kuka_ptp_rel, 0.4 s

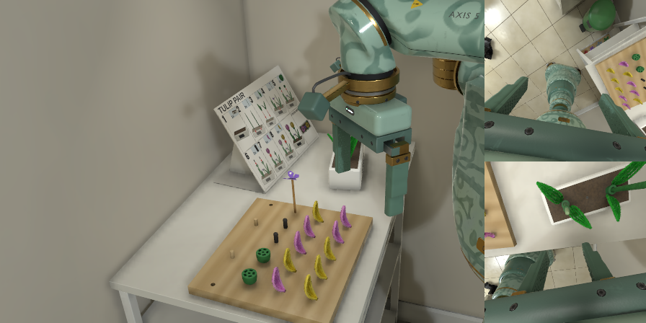R joints 85 146 -96 121 -118 93 -15, 36 -588 238, -2 0 -100, -62 -78 1, 52. L joints 131 17 -107 83 162 -110 97, 445 64 471, 0 0 -100, 0 -100 0, 110. Torso joints 449. Base. Camera 756 550 817, -26 -85 -47, -94 34 -10

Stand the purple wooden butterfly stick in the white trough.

R: PTP_REL {A1 -3.38, A2 -10.46, A3 2.09, A4 10.72, A5 -1.34, A6 -2.72, A7 -7.97}
